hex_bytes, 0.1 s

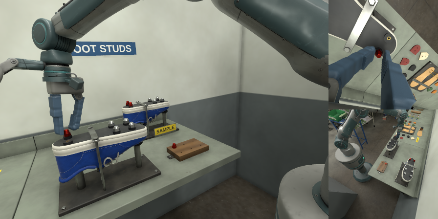R -301 153 445, -8 99 -10, -64 -13 -76, 21. Camera 353, -2 25 97, 100 7 0

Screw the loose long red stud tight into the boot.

8197FC8027F386B52EC53
